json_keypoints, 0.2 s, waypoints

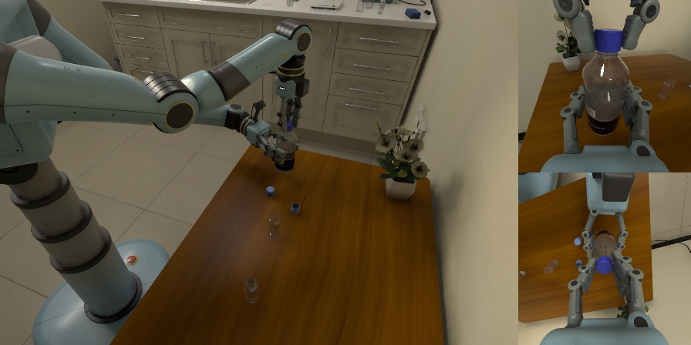R 633 -79 187, 0 1 -100, 86 51 0, 26. L 639 -92 103, 42 -90 -13, -90 -43 1, 55. Camera 281 -690 617, 30 70 -65, 91 -40 -1
{"right": {"points": [633.0, -79.5, 306.8, 612.7, -90.6, 186.8, 652.6, -67.1, 186.8]}, "left": {"points": [588.3, 15.8, 119.4, 604.9, -107.8, 103.6, 672.8, -75.8, 102.9]}}

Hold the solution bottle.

{"right": {"points": [632.9, -79.3, 307.4, 631.7, -88.8, 187.3, 634.2, -68.9, 187.4]}, "left": {"points": [587.3, 15.6, 119.1, 608.2, -106.0, 103.1, 667.7, -77.9, 102.9]}}
